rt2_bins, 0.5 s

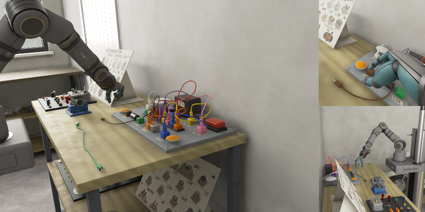R 517 171 102, -4 52 -85, 97 21 9, 12, tips 13 22 104, 13 57 105, 5 37 62. Base. Camera 137 -942 378, 45 85 -26, 87 -48 -6

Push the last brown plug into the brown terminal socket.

0 107 143 99 194 151 114 216 128 128 128 128 128 128 128 128 128 128 128 128
